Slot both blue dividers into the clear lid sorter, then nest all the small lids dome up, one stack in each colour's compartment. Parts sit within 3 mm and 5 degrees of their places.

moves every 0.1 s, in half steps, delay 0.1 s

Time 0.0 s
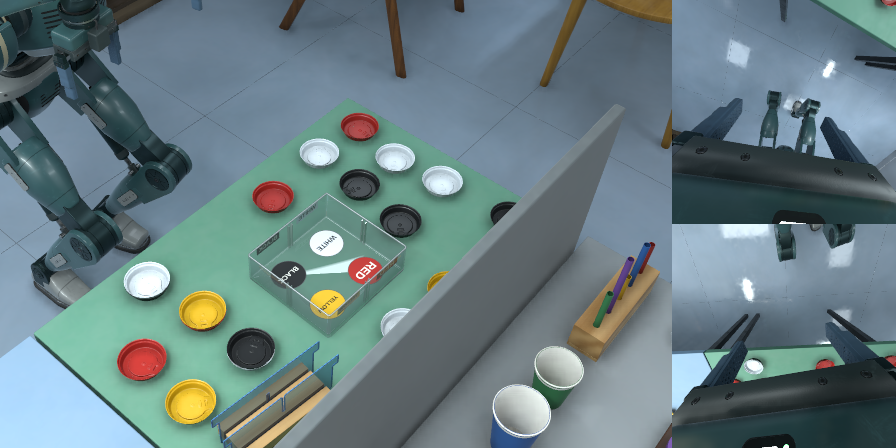C548 R396761569500600500550500586110e328718541 L446756636500600500449500414110e446716709

hold
R500496500 L500496500
R500484500e500484500 L500484500e500484500
R500466500e500466500 L500466500e500466500
R500452500e500454500 L500452500e500454500
R500444500e501452503 L500444500e499452497
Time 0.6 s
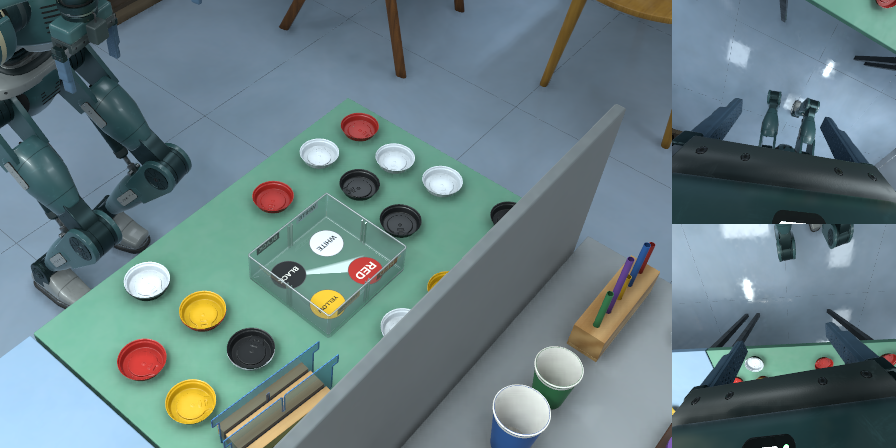C548 R396756569500600500550500586110e328714541 L446752636500600500449500414110e446712709

R500450500e499454502 L500450500e498454499
R500456500e500458500 L500456500e500456500
R500458500e500458500 L500458500e500458500
R500458500e500458500 L500458500e500458500
R500458500e500458500 L500458500e500458500
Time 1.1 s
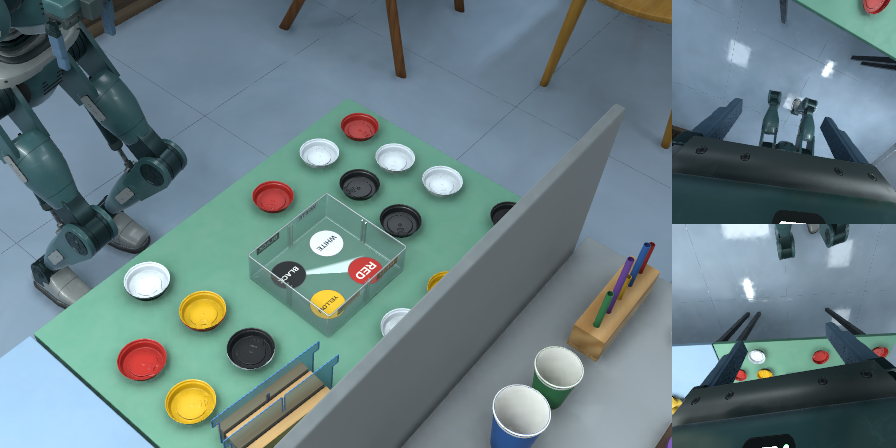C548 R396744569500600500550500586110e328702541 L447739635500600500449500414110e445701709

R500462500e501458498 L500462500e502458501
R500472500e499462497 L500472500e504462501
L500488500e501478503
L500498500
hold
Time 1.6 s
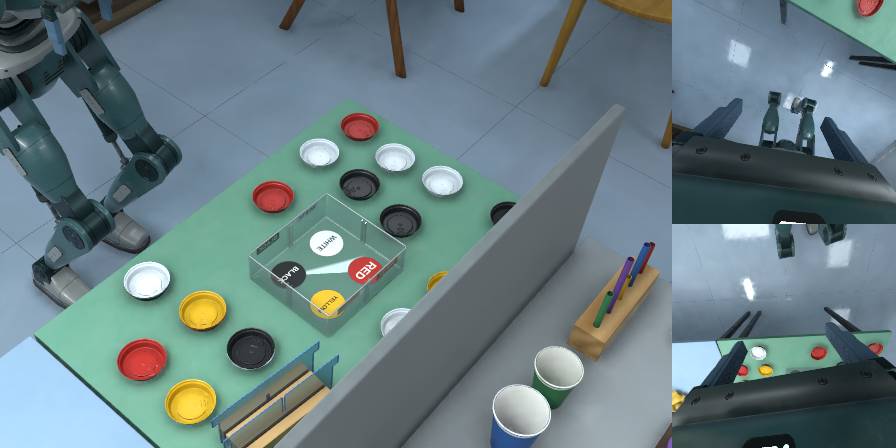C548 R396737569500600500550500586110e328693541 L446732636500600500449500414110e446691709

hold
hold
R500498500
B505499499
B513498497
B524496494
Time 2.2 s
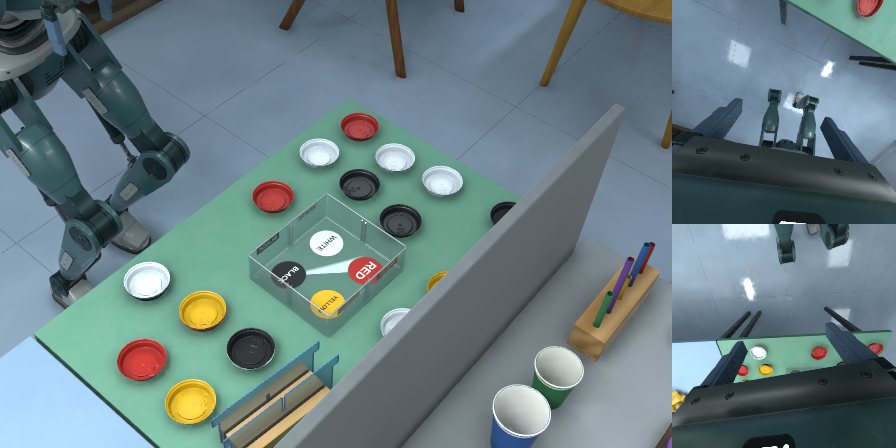C548 R397736568500600500550500586110e328693540 L447732635500600499449500414110e446691709

B534494492
B543492490
B550490489
B556489487
B562488486
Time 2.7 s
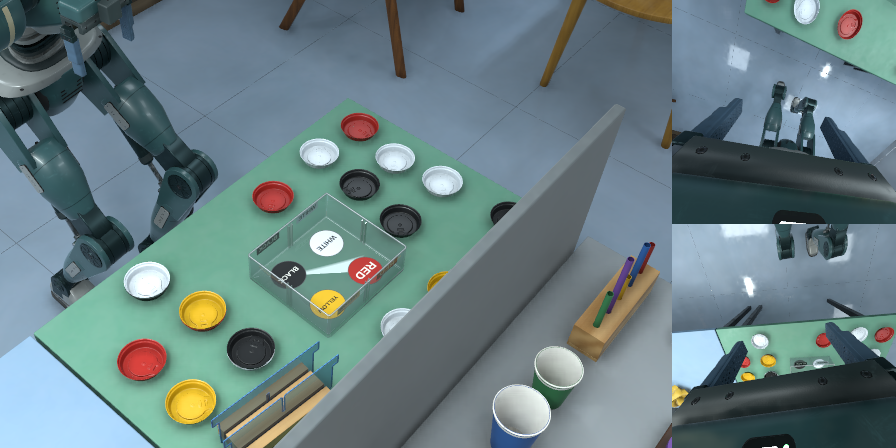C548 R410737552500600500553500585110e339693529 L462732617500600500446500416110e461691693

B566488484
B569487484
B570487483
B570486484
B569487484
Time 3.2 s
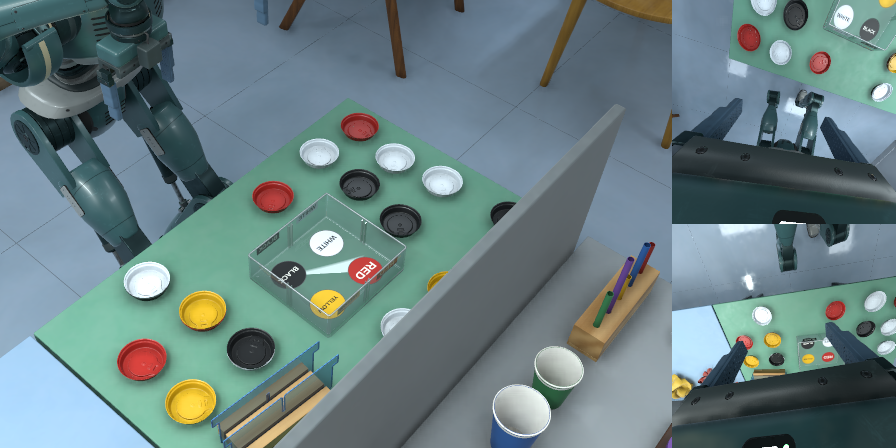C548 R430737524500600500558500581110e357693506 L486732586500600500442500419110e489691663

B565487485
B561488486
B555490487
B548491489
B540493490
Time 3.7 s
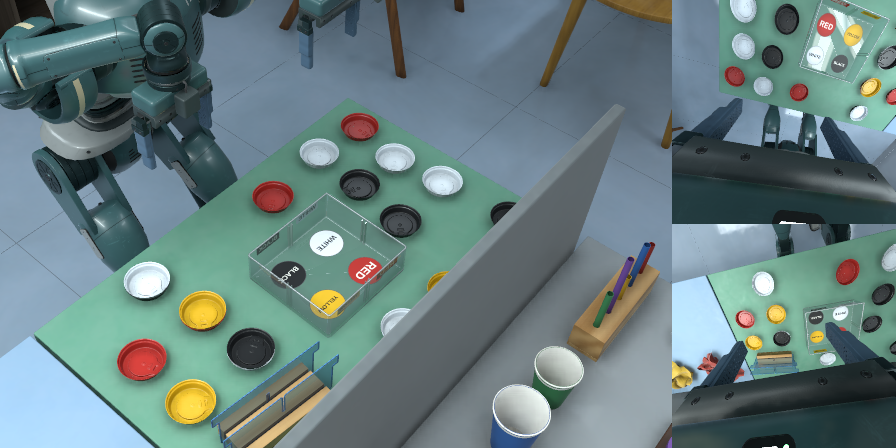C548 R447737498500600500562500578110e374693482 L506732557500600500437500422110e514691632

B531494493
B521496495
B511498497
hold
hold
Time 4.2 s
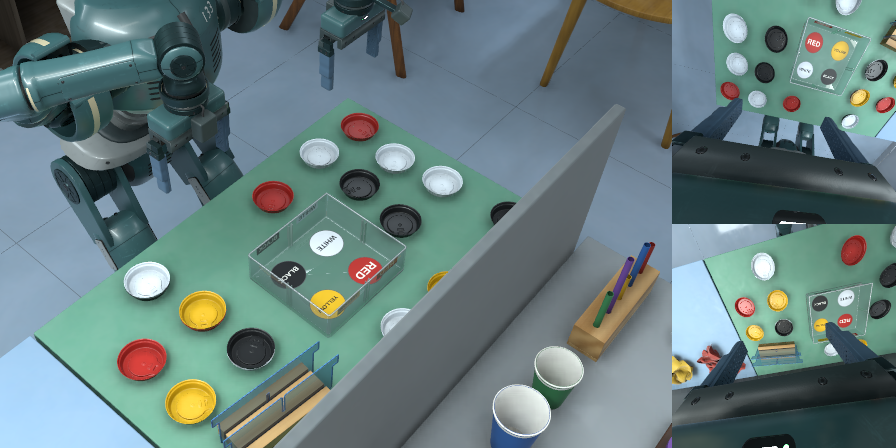C548 R453737487500600500564500577110e381693472 L514732545500600500436500423110e525691618

hold
hold
hold
R512516483500518500460
R525532462500536500460
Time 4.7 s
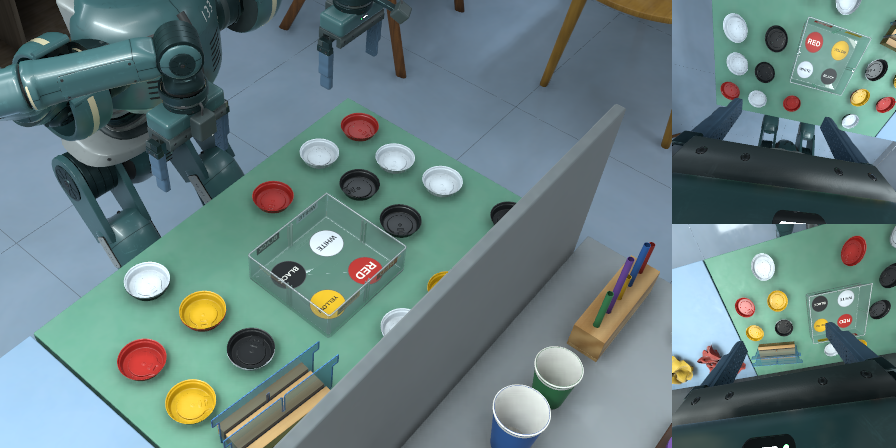C548 R453737488500600500565500576110e381693472 L513732546500600500436500423110e525691618

R537544447500550500460
R542548442500554500460e529504495
R543552440500558500460e533504496
R541552440498558499500e535506495
R541550440498558499500e539520485
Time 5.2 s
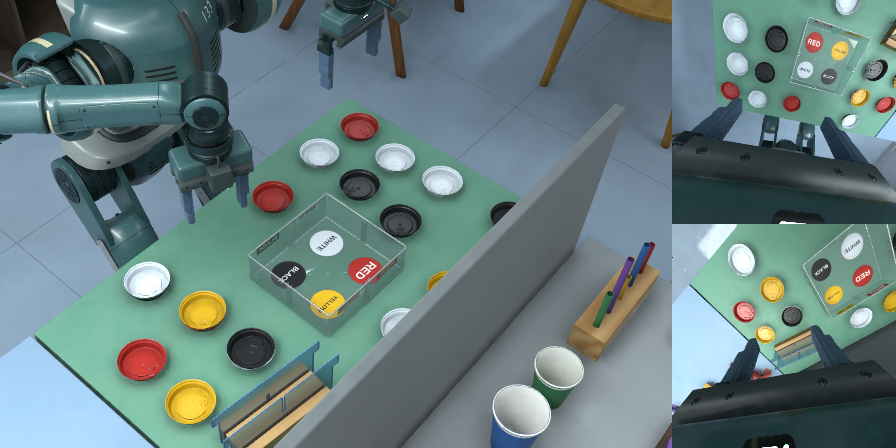C548 R463749474499600501592500539068e388695470 L514732546500600500436500423110e525691618

R543550440498558499500e540530482
R543552440501558498500e543528485
R543552440501558498500e542530487
R541550440498558499500e544534487
R541550440498558499500
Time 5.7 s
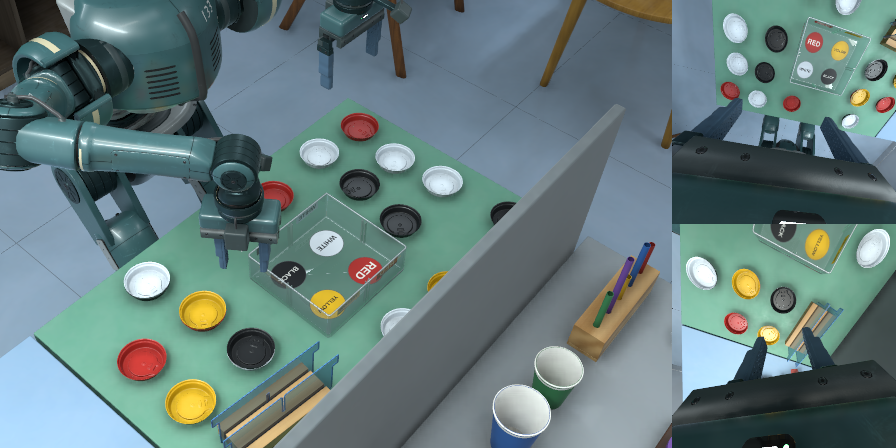C548 R474762458500600501599500487050e399701466 L513732546500600500436500423110e525691618

R543550440500558500500
R543550439500556500500
R551548428499556497500
R556544420499552497500e580558505
R552534426500540500500
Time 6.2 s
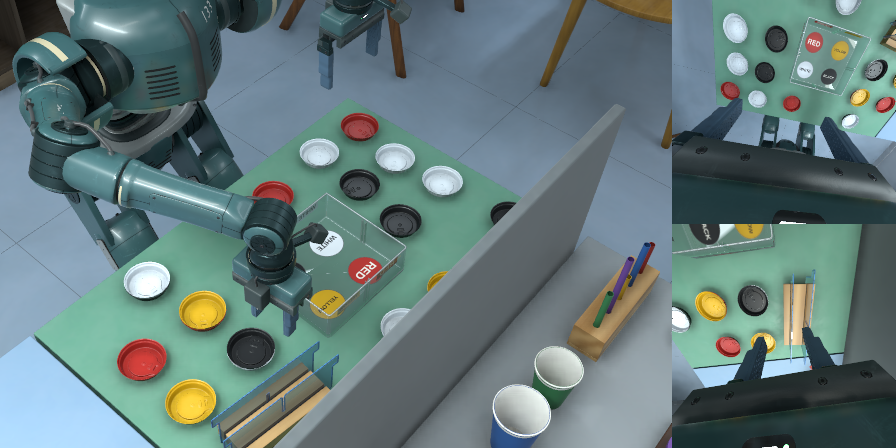C548 R486775441500600500579500439050e414710466 L513732546500600500436500423110e525691618

R542524442500528500500
R525508468
R510502489498504499500
R501498498
hold
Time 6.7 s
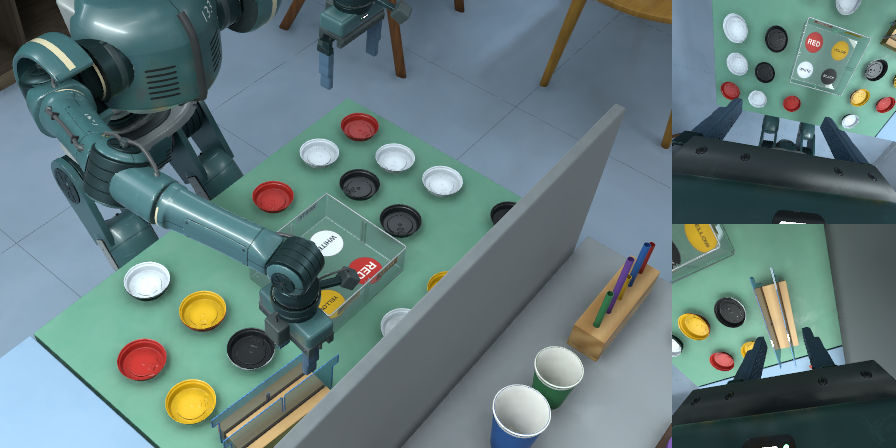C548 R494779431500600500568500426050e430721469 L513732545500600500436500423110e525691618

R500502500500500500472
R498524499
R497552497
R495580496
R495592496
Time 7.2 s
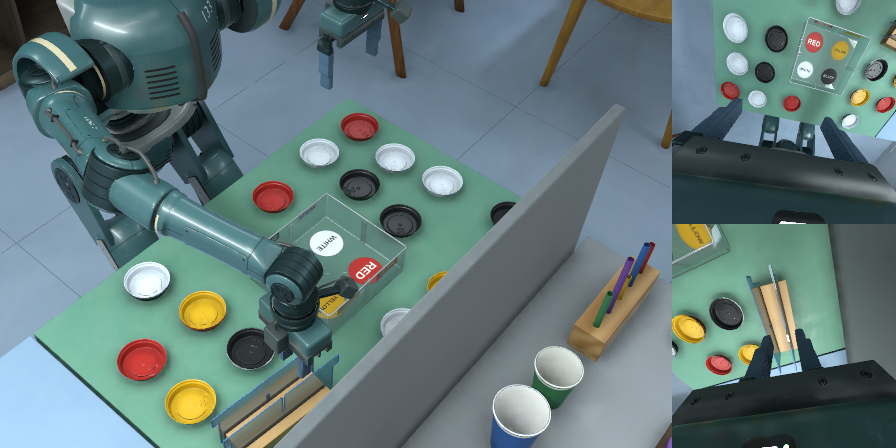C548 R493786430500600500568500426027e429723468 L513732546500600500436500423110e525691618

R496588499
R498574499499500497500
R501554498
R501538498
R500518500
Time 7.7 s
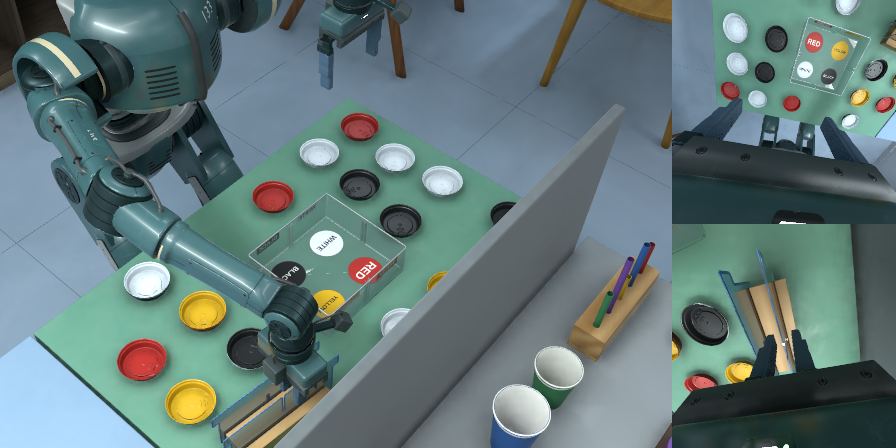C548 R492805430501600500568500426022e429733467 L513732545500600500436500423110e525691618

R500506500
hold
R500500500500500500478
hold
hold
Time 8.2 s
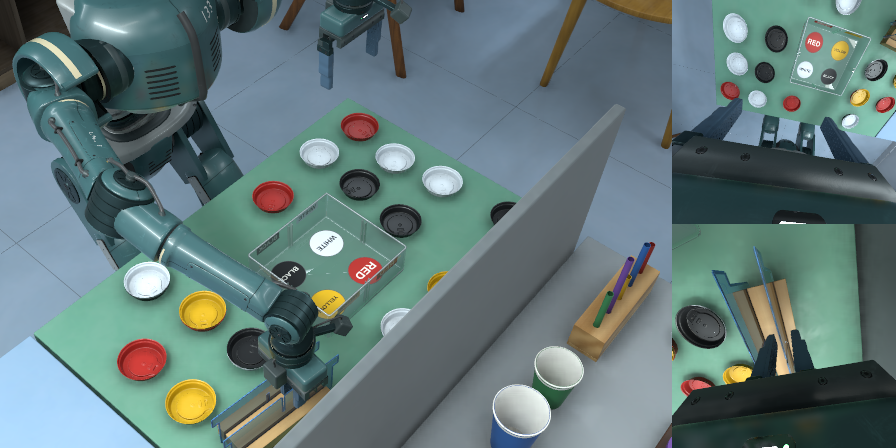C548 R492807430501600500568500426016e429734467 L513732545500600500436500423110e525691618

hold
hold
hold
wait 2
R500474500
R500448500
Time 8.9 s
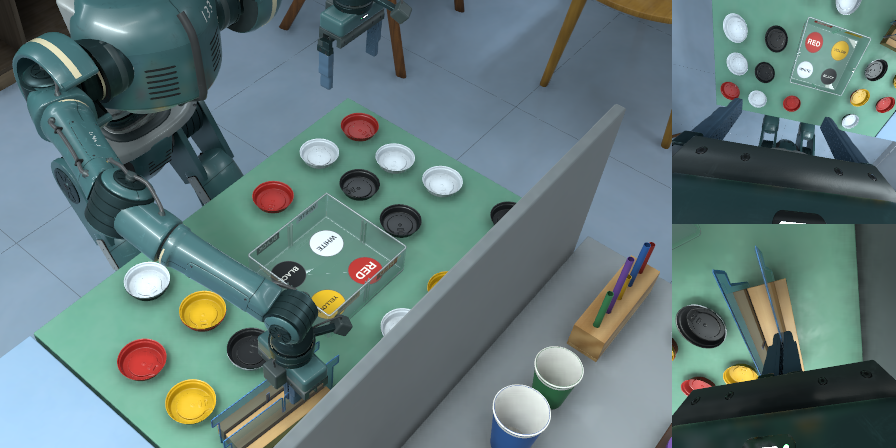C548 R492807430500600500568500426002e429734467 L513732545500600500436500423110e525691618

R500418500
R501404504
R506398521500498500500
R510410546e489442507
R517446582499496502500e489444509
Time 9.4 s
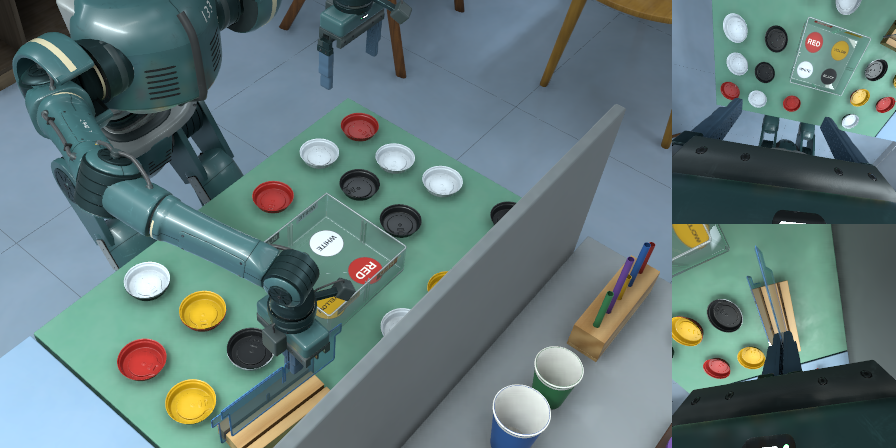C548 R493785433501600500568499427002e427724467 L513732545500600500436500423110e525691618

R525482609
R528504627502496501500
R529504630502494501500
R529504630502494501500
R529502628500496500500e527474528
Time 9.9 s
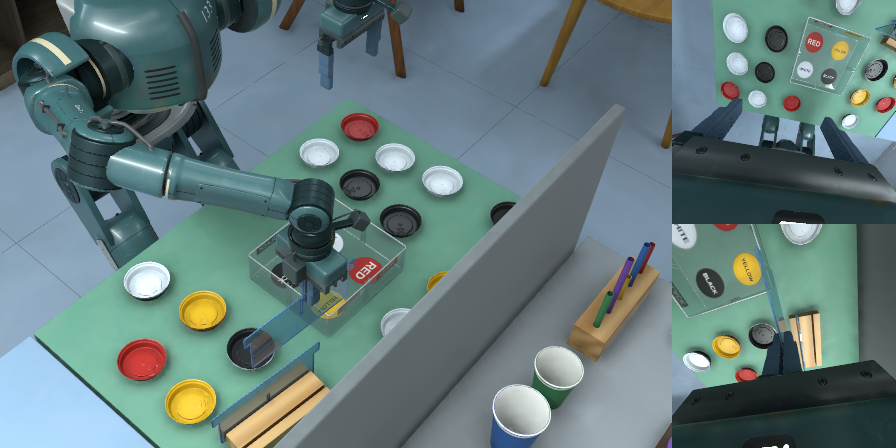C548 R499781462500600500571500430002e425713469 L513732545500600500436500423110e525691618

R527504629500496500500
R527504629500494500500
R529504630
R526502625502496501500
R524502607502496501500
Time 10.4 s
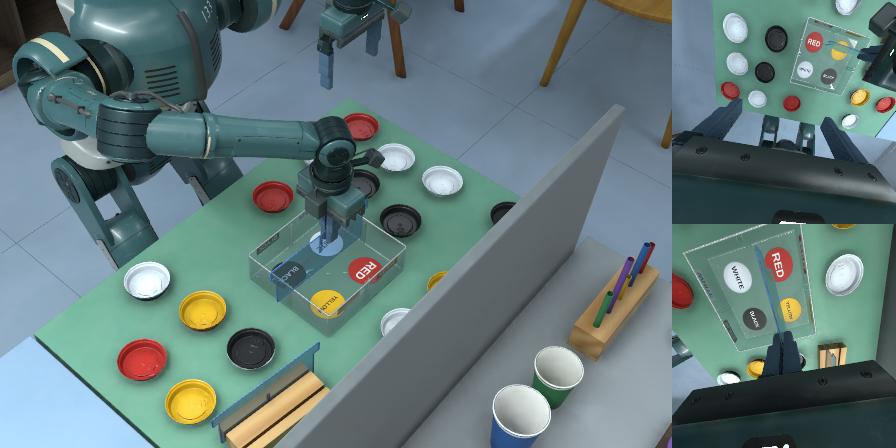C548 R506782496500600499574500432002e434708478 L513732545500600500436500423110e525691618

R519502582501496498500e534490538
R510502546
R503500516
hold
R500500500
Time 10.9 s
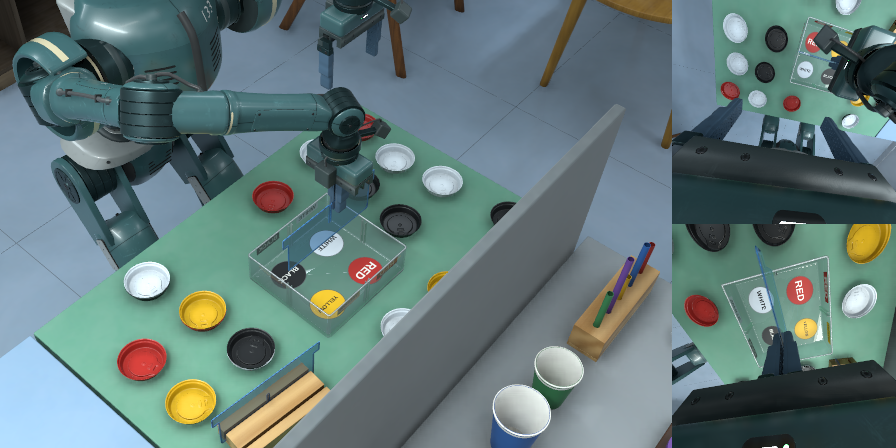C548 R509782510500600500575500434002e441706486 L513732545500600500436500423110e525691618

R500502500
R498518499
R496536499
R496544499
R498540499
R498534499
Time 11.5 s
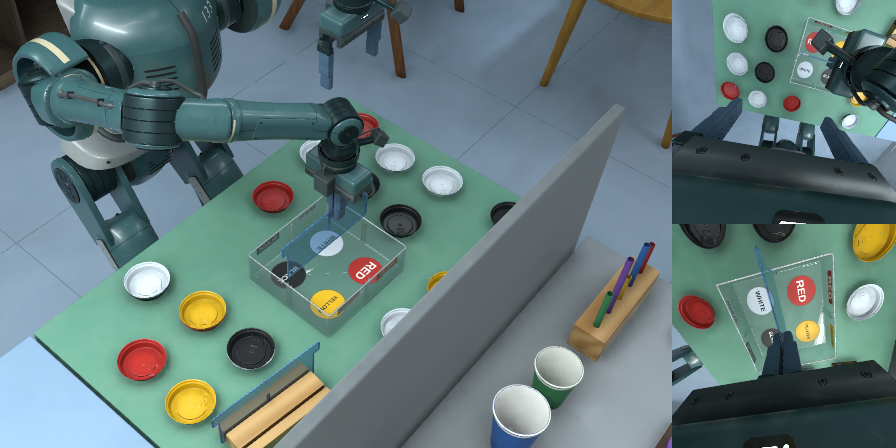C548 R509788510500600500575500434002e442709485 L513732545500600500436500423110e525691618

R500532500
R500542500
R500552500
R500558500
R500554500
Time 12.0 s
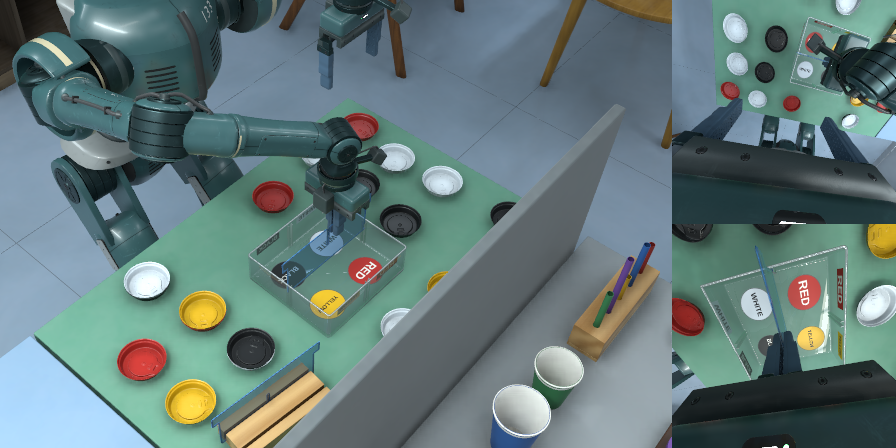C548 R508799510500600500575500434002e444715484 L513732545500600500436500423110e525691618

R500542500
R500528500
hold
R500508500
hold
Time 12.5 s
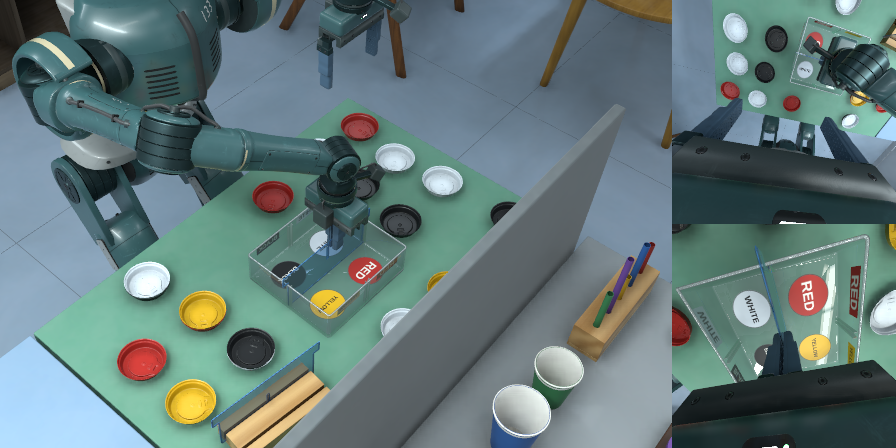C548 R508807510500600500575500434002e446719484 L513732546500600500436500423110e525691618

hold
R500500500
hold
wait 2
R500500500500500500518
hold
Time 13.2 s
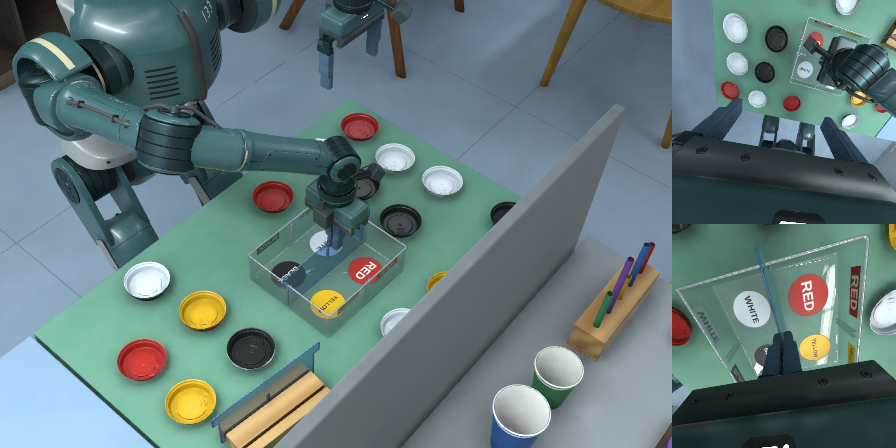C548 R508807510500600500575500434002e446719484 L513732546500600500436500423110e525691618

hold
hold
R500492500
R500470500
R497446495498498499530
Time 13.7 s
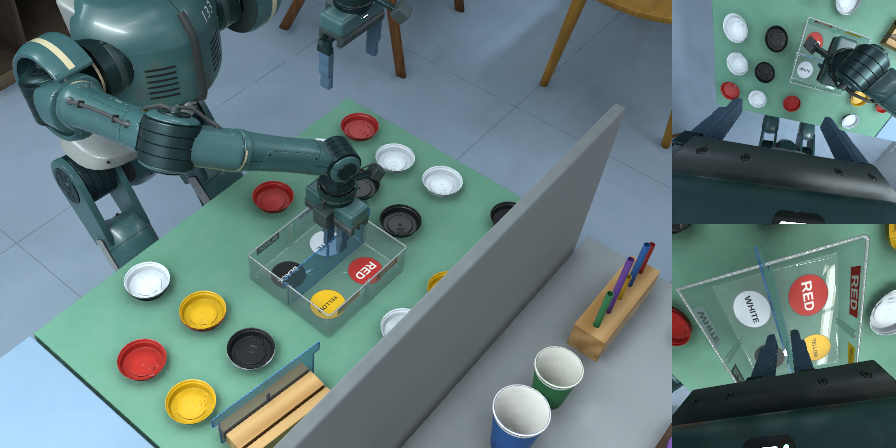C548 R508807510500600500575500434020e446719484 L513732545500600500436500423110e525691618

R494430481498500499500
R485432455
R476450420502504501500
R466468394502504501500
R461476382499504502500e440492457
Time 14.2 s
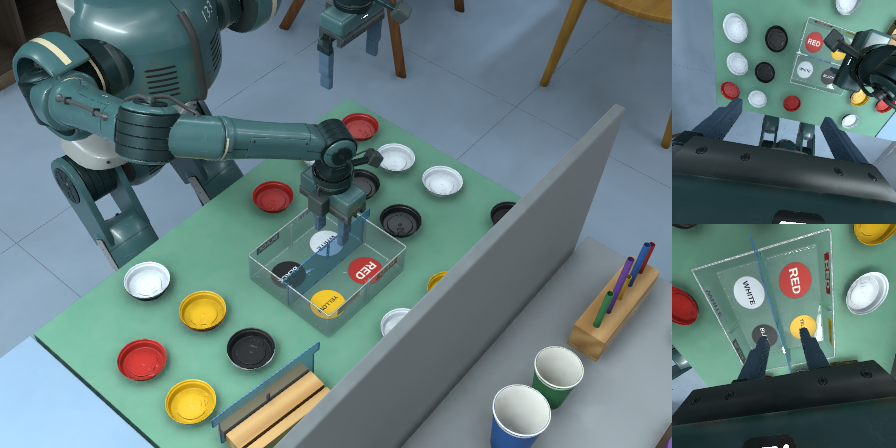C548 R506792501501600500575499433048e438712479 L513732546500600500436500423110e525691618

R462476380499504502500
R464476381500504500500
R462476380500506500500
R461476382
R461476382500504500500
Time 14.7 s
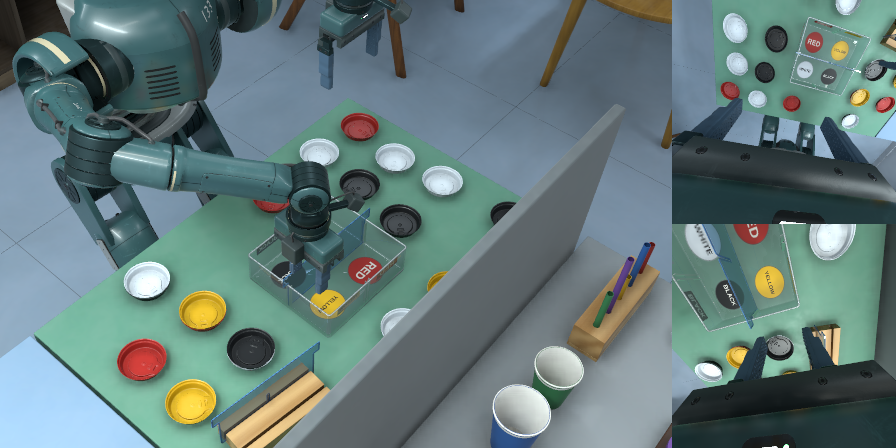C548 R496786470500600500572500430050e423712469 L513732545500600500436500423110e525691618

R461476382500504500500e471508484
R463478389499506502500e482508490
R469482408e492510493
R478488434500502500500e497508495
R488494467
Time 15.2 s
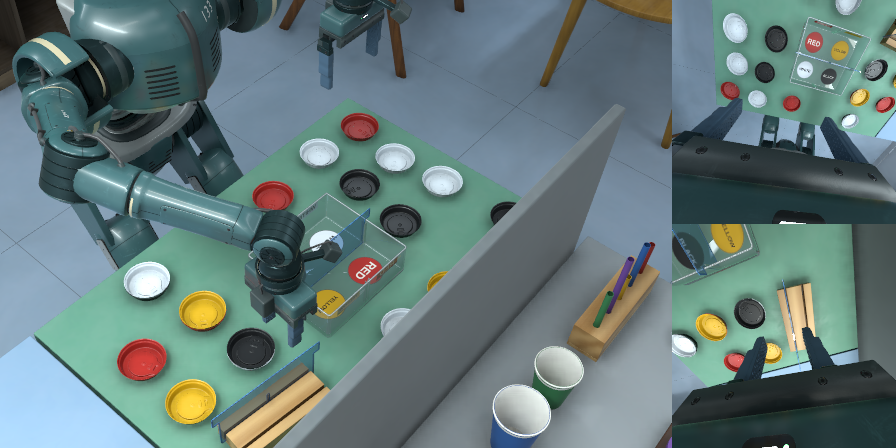C548 R487780441500600500569500428050e417715465 L513732545500600500436500423110e525691618

hold
hold
R502498501
hold
hold
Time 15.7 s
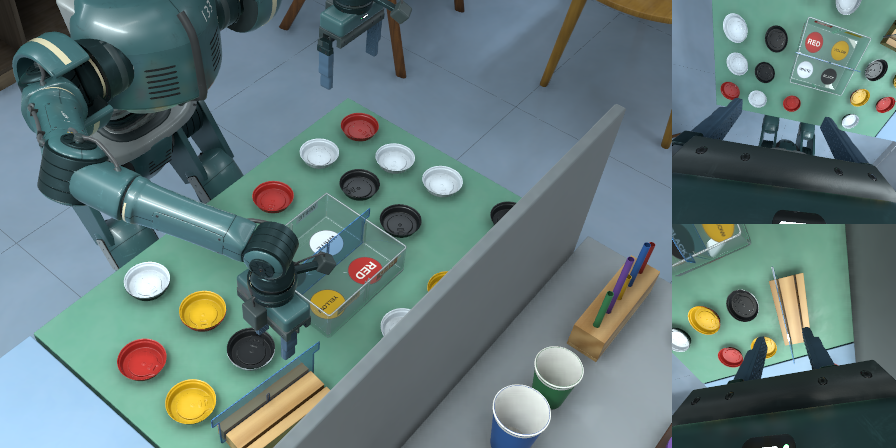C548 R485779437500600500569500427050e416715465 L513732545500600500436500423110e525691618

R502526501500502500472
R502556501
R502584501
R502594501498502499500
R502590501
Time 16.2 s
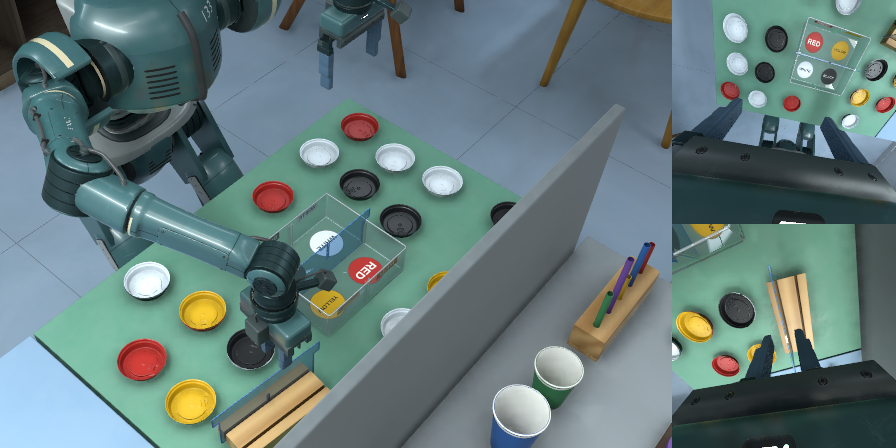C548 R486791437500600500568500427026e417720463 L513732545500600500436500423110e525691618

R500576500
R500558500
R500540500
R500518500
hold
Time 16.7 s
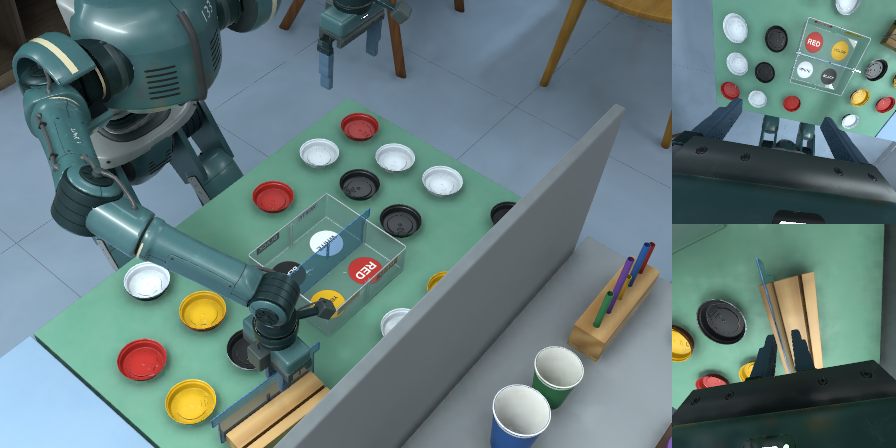C548 R486807438500600500568500426022e419728462 L513732545500600500436500423110e525691618

R500500500
R500500500500500500478
hold
hold
hold
hold
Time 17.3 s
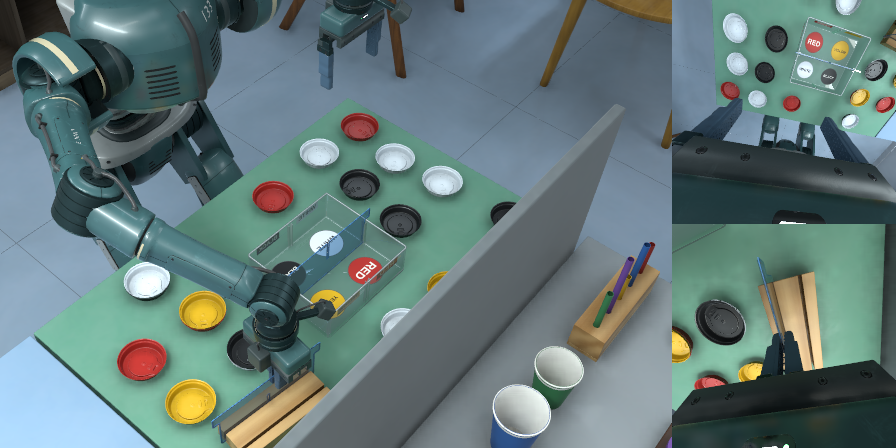C548 R486807437500600500568499426003e419728462 L513732545500600500436500423110e525691618

hold
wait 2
R500478500
R500452500
R500426500
R499412502e493452508
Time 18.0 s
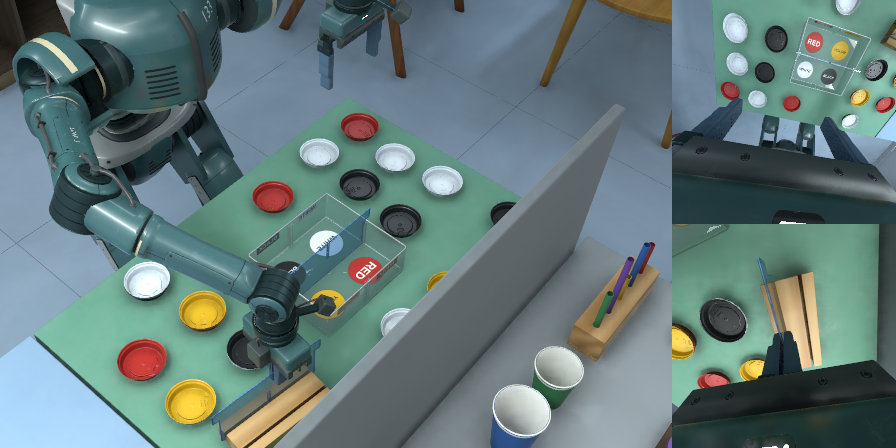C548 R486803437500600499568499426002e418726462 L514732545500600500436500423110e525691618

R503400509500506500500
R508402521502514501500
R518436548502530501500
R528476575499546502500
R532502588499556502500
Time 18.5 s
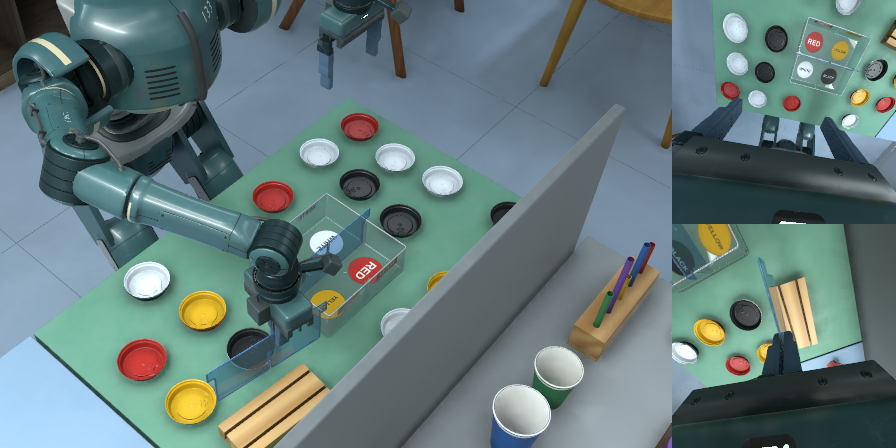C548 R488781442500600500559500419002e417715465 L513732546500600500436500423110e525691618

R534504594500558500500
R533504591501558498500
R533504591501558498500e525486519
R533504591500560500500e531490521
R533502591500560500500e537486527
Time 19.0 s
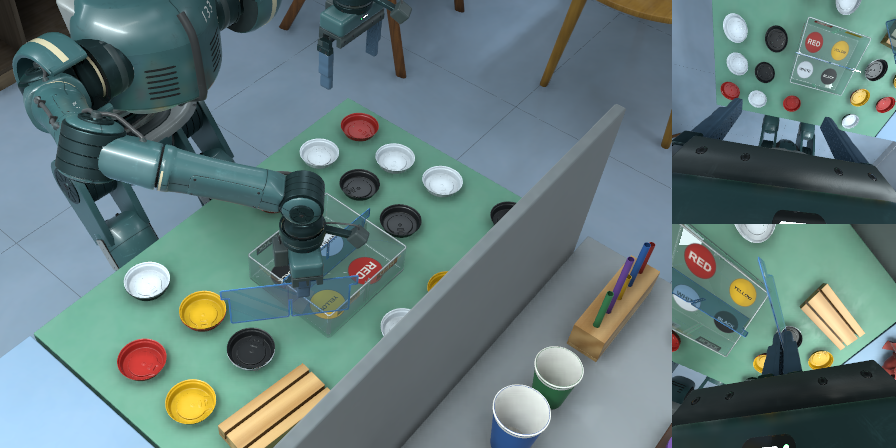C548 R496782466500600500512500401002e423709470 L513732545500600500436500423110e525691618

R533504591500560500500e541482535
R533502591501558498500
R533504591500558500500
R534502589500558500500
R528502581500552500500
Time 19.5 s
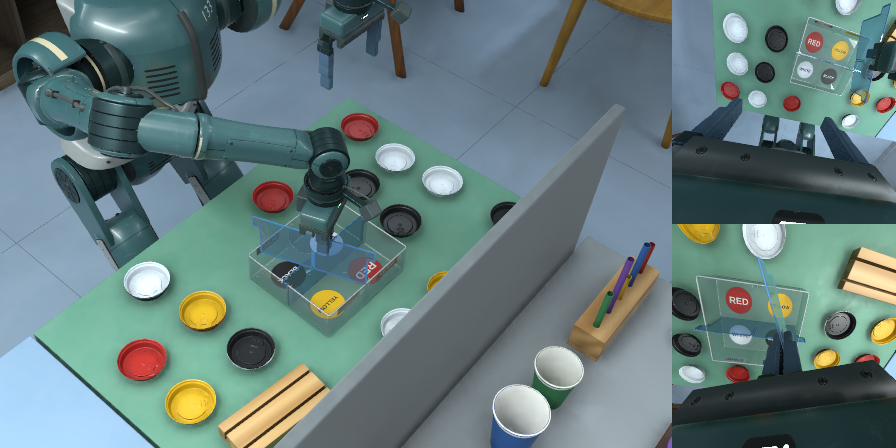C548 R504782489500600499460499408002e434705479 L513732545500600500436500423110e525691618

R522502566501542498500
R513502538501526498500
hold
hold
hold
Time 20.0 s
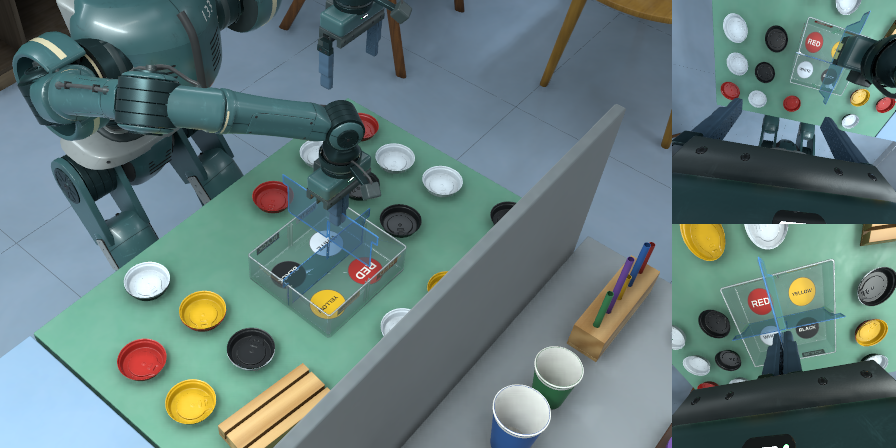C548 R509783503500600499434499425002e440703487 L513732546500600500436500423110e525691618

hold
R502508501502500501500
R500516500
R500522500
R500526500
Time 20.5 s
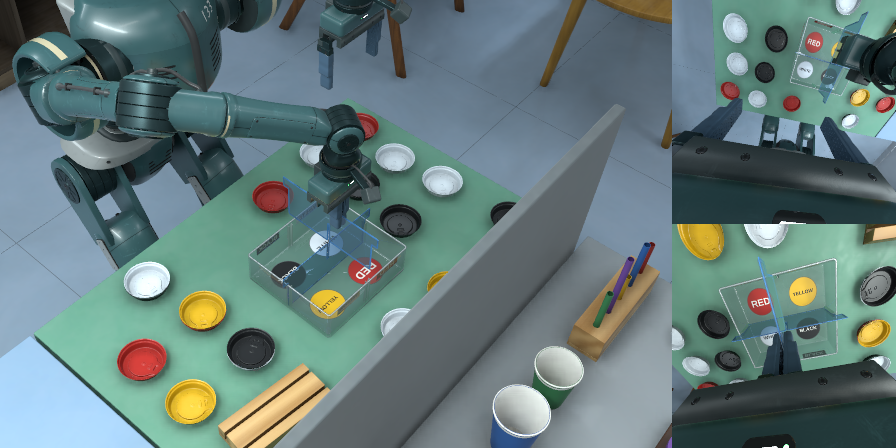C548 R509785503500600500434500425002e441704486 L513732545500600500436500423110e525691618

R500538500
R500552500
R500560500
R500562500
R500560500
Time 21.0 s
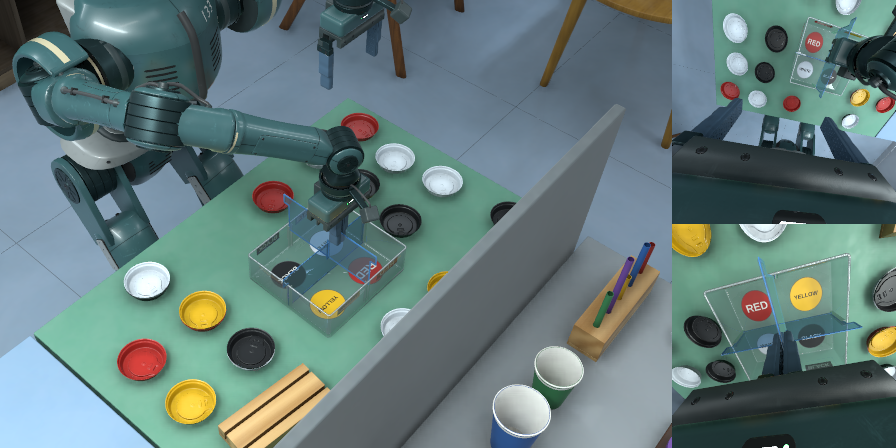C548 R509797503500600500434500425002e443710485 L513732545500600500436500423110e525691618

R501554498e511536493
R501538498e507532492
R500526500
R500512500
hold
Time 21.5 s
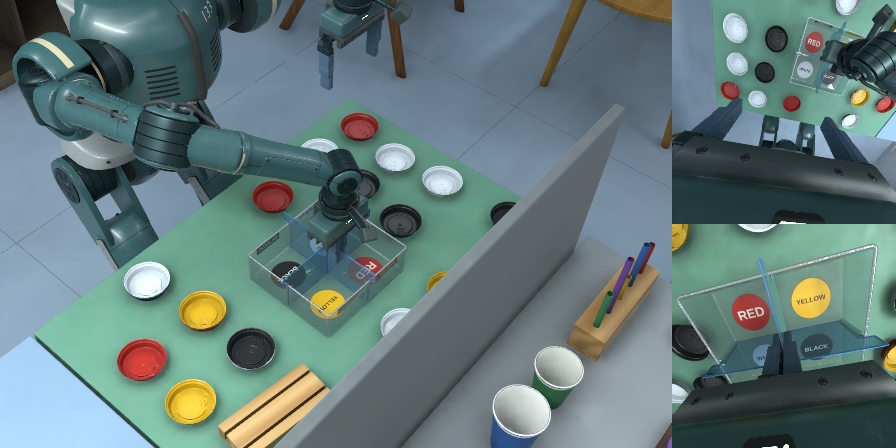C548 R509808503500600500434500425002e446718484 L513732545500600500436500423110e525691618

hold
R500500500
hold
hold
hold
R500500500500500500518
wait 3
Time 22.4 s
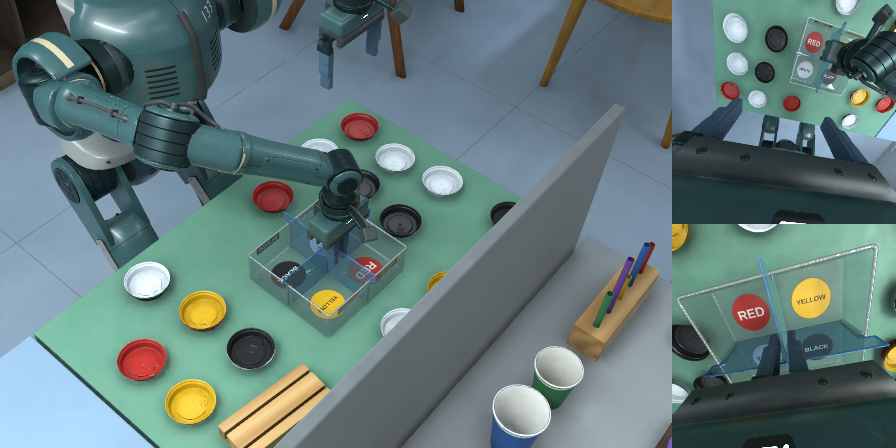C548 R509808503500600500434500425016e446718484 L513732546500600500436500423110e525691618

R500498500 L500502500500500500489
R500478500 L489522503500496500500
R498450499501500498540 L475550506500490500500
R489430494504496489540 L461582510500484500500
R478428491513490475540 L450604511500480500500e510512501
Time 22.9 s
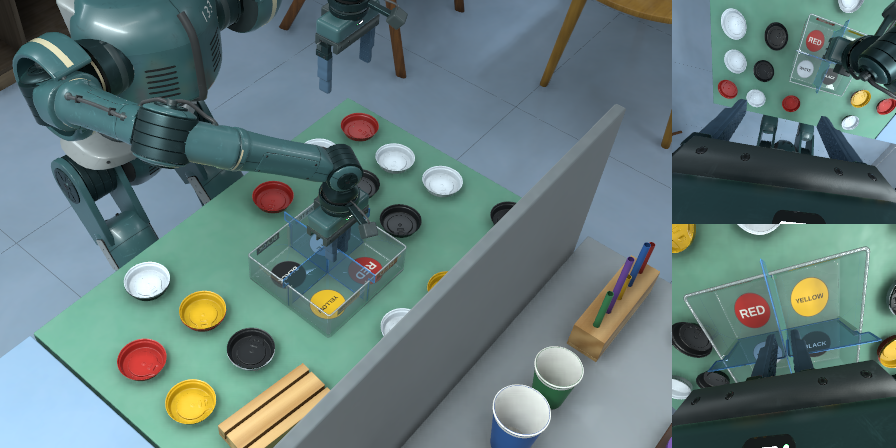C548 R509803503500600500434500425022e444715484 L511737546500600500438500421099e525692619

R465444486519484462540 L444614511500478500500e507510492
R456462487524480453540 L443614513500478500500e506512481
R451474488525476449540 L443614513499478502500e508514471
R451474488526476447534 L443614513499476502500e505514460
R449474489528476448500 L444614511499476502500e501514446
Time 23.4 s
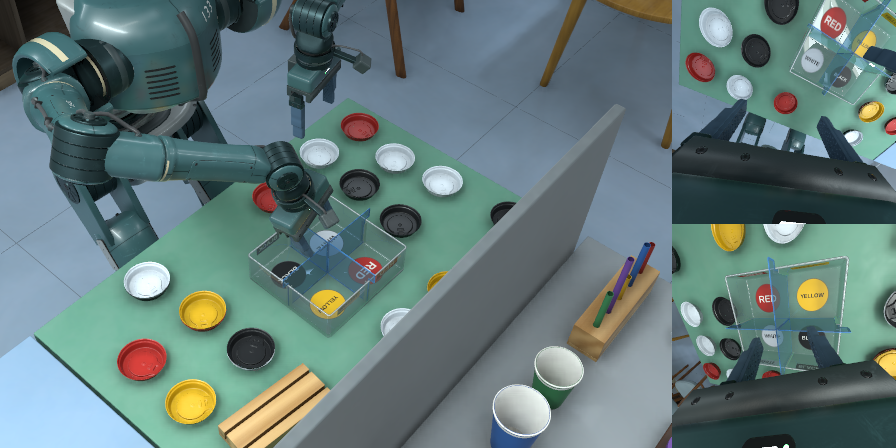C548 R500790500532593519452534419067e417710467 L497766549500600500455500411099e528695615

R447474489528476448500 L444614511500478500500e499516432
R445472488528476448500 L443614513500478500500e495522420
R442472489528476448500 L445614513499478502500e487530411
R441470489526476446500 L452600512499480502500
R441468489526476446500 L461578508499484502500
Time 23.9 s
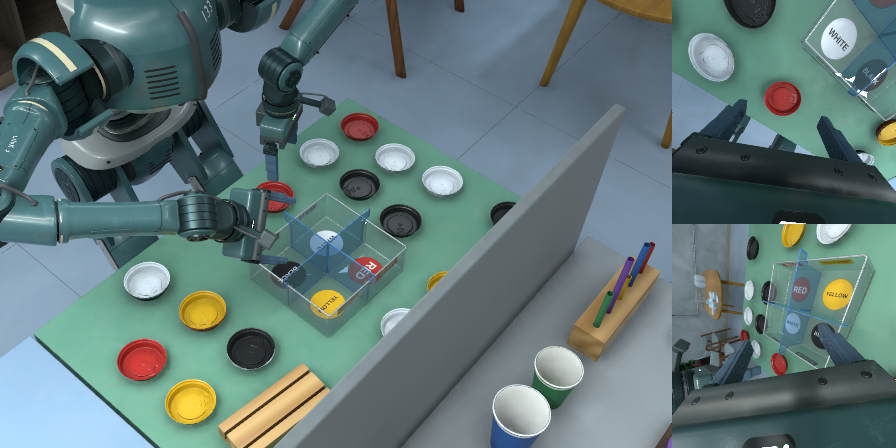C548 R486782498562561549493567426092e380733457 L483796552500600500474500403099e527701597

R441468487526476446500 L475546504500490500500
R441466487526476446500 L491518503
R441466489526478447500 L500502500500498500500
R447468489522480453500
R465480493514486469500
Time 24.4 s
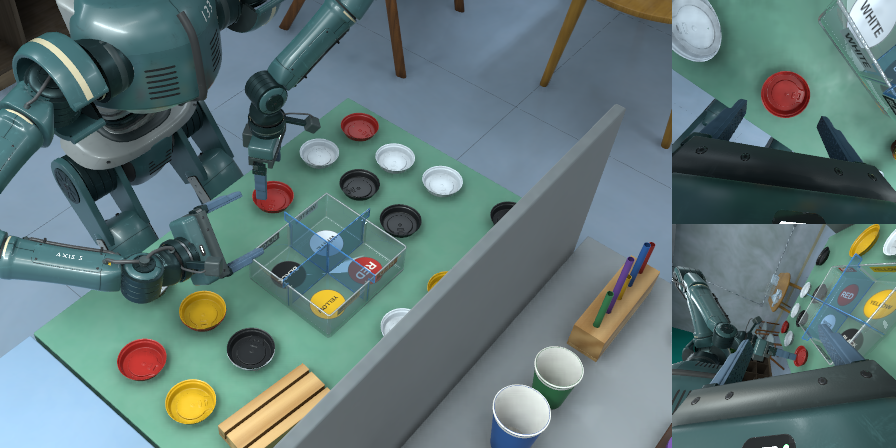C548 R470774495568514572541574446092e361748462 L477807553500600500482500402099e525705587

R486492498507494485500
R497498501
hold
L500500500500500500497
L504510499
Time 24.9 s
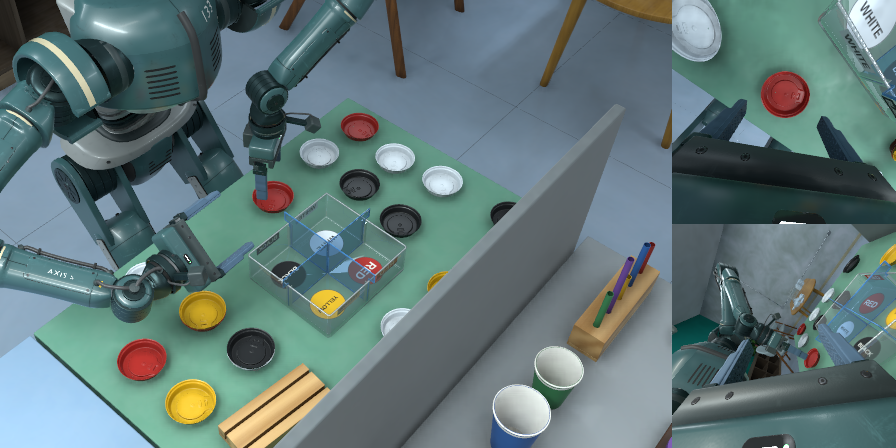C548 R466771494565500576554571454092e359750463 L478807553500600500482500402099e525705587

L509524499
L509538499
L504546499e497524476
L503544499
L501538498
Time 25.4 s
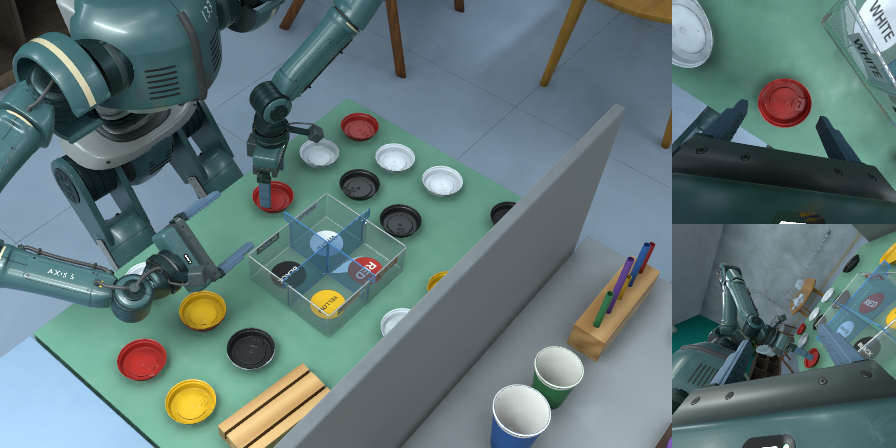C548 R466771494565500576554571454092e359750463 L479814553500600500482500402096e526710584

L500526500
L500512500
hold
L500500500498500499485
hold
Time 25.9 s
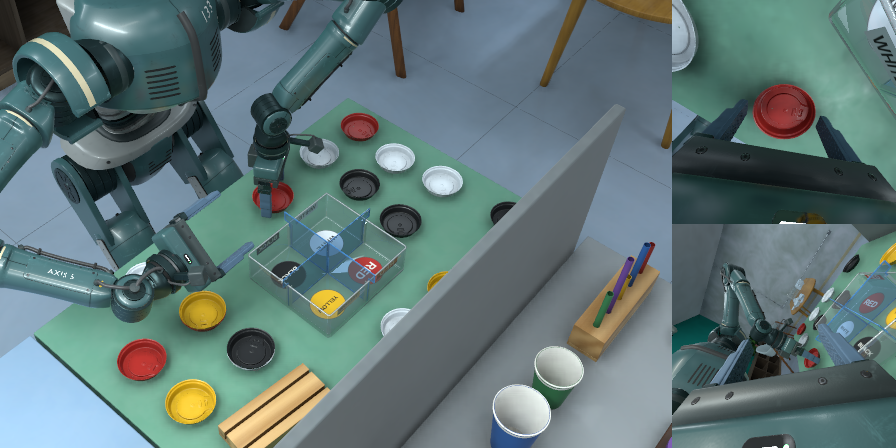C548 R466771494565500576554571454092e359750463 L479820552500600500482500402096e525714581

hold
L500500500
hold
hold
L501470498499500502500
L502440494498498506500
